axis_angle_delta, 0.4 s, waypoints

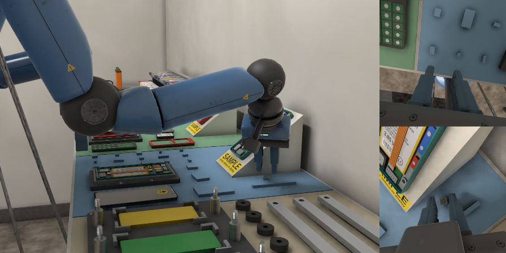R 585 -76 30, 23 40 -89, 87 -49 0, 22. L 186 162 39, 0 0 -100, 1 -100 0, 30. Base. Camera 224 -891 314, 22 95 -22, 97 -23 0

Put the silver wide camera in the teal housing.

right position: -0.3 -0.4 0.3; rotation: -0.87 0.49 -0.01 27.2
left position: 0.0 0.0 0.0
base: 0.0 0.0 0.0
